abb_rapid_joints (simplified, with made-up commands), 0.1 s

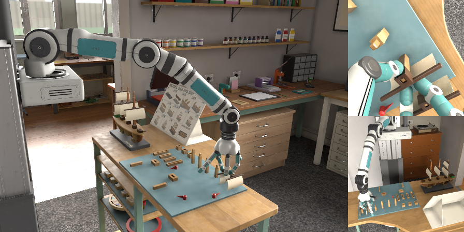R joints 20 88 44 0 48 64, 704 -236 70, 0 0 -100, 9 -100 0, 21, tips 0 -19 148, 113 -37 129, 10 15 148, -10 15 147, -109 -36 133. Torso joints 938. Base. Camera -27 -1207 703, 42 85 -31, 90 -44 2
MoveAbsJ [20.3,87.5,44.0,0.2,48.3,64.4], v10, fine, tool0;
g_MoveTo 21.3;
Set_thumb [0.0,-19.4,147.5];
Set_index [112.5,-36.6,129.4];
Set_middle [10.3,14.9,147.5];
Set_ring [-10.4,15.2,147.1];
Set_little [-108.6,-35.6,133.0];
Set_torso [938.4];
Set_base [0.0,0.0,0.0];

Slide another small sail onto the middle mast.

g_MoveTo 4.5;
Set_thumb [0.0,-4.4,140.5];
Set_index [108.5,-34.6,133.4];
Set_middle [4.3,5.9,141.5];
Set_ring [-5.4,7.1,142.1];
Set_little [-108.5,-34.6,133.0];
